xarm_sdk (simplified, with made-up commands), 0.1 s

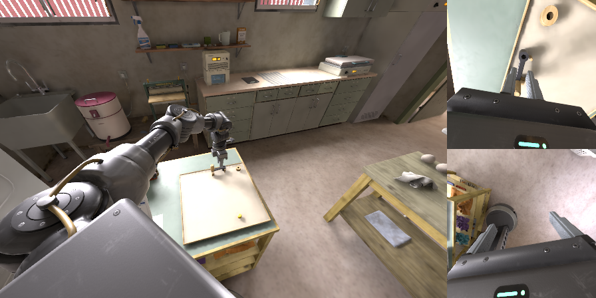R 450 -468 1203, 0 0 -100, 0 -100 0, 110. L 621 424 881, 0 0 -100, -55 -84 0, 21. Base. Head 35 41. Camera 119 48 1545, 61 43 -66, 57 -82 0
right.set_servo_cartesian([449.9, -467.8, 1203.2, -180.0, 0.0, 0.0])
right.set_gripper_position(850)
left.set_servo_cartesian([621.1, 424.2, 880.6, -180.0, -0.2, -33.2])
left.set_gripper_position(160)
base.move(0.0, 0.0, 0.0)
head.move(35.0, 41.5)

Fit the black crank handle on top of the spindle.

right.set_servo_cartesian([450.1, -467.8, 1203.1, -180.0, 0.0, 0.0])
left.set_servo_cartesian([621.0, 424.6, 877.1, -180.0, -0.3, -33.3])
